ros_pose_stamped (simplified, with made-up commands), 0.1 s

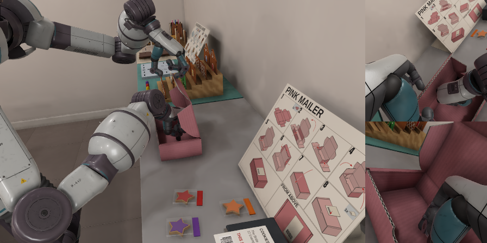R 612 -34 18, 11 9 -99, 80 59 15, 0, tips 30 53 100, 28 46 148, 9 55 93. L 593 4 249, -12 5 -99, -91 40 13, 25, tips 24 -26 133, 25 -88 135, 8 -54 93. Base. Camera 518 -1003 571, 10 89 -45, 99 -15 -9
right_pose: {position: {x: 0.6124, y: -0.0342, z: 0.0180}, orientation: {x: 0.450, y: 0.890, z: 0.068, w: 0.030}}
right_gripper: {position: 0.0000}
right_thumb: {thumb_x: 0.0299, thumb_y: 0.0531, thumb_z: 0.1003}
right_index: {index_x: 0.0283, index_y: 0.0464, index_z: 0.1476}
right_middle: {middle_x: 0.0087, middle_y: 0.0551, middle_z: 0.0932}
left_pose: {position: {x: 0.5926, y: 0.0038, z: 0.2487}, orientation: {x: 0.544, y: -0.836, z: -0.055, w: 0.037}}
left_gripper: {position: 0.0248}
left_thumb: {thumb_x: 0.0243, thumb_y: -0.0260, thumb_z: 0.1334}
left_index: {index_x: 0.0250, index_y: -0.0883, index_z: 0.1347}
left_middle: {middle_x: 0.0082, middle_y: -0.0541, middle_z: 0.0930}
base: {forward: 0.0000, left: 0.0000, turn_left: 0.000}

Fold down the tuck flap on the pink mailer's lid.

right_pose: {position: {x: 0.6118, y: -0.0363, z: 0.0007}, orientation: {x: 0.450, y: 0.891, z: 0.059, w: 0.023}}
right_thumb: {thumb_x: 0.0303, thumb_y: 0.0546, thumb_z: 0.0997}
right_index: {index_x: 0.0282, index_y: 0.0479, index_z: 0.1479}
right_middle: {middle_x: 0.0077, middle_y: 0.0541, middle_z: 0.0932}
left_pose: {position: {x: 0.6096, y: 0.0044, z: 0.2647}, orientation: {x: 0.543, y: -0.837, z: -0.056, w: 0.038}}
left_gripper: {position: 0.0240}
left_thumb: {thumb_x: 0.0237, thumb_y: -0.0255, thumb_z: 0.1332}
left_index: {index_x: 0.0255, index_y: -0.0863, index_z: 0.1341}
left_middle: {middle_x: 0.0082, middle_y: -0.0541, middle_z: 0.0931}
base: {forward: 0.0001, left: 0.0000, turn_left: 0.000}
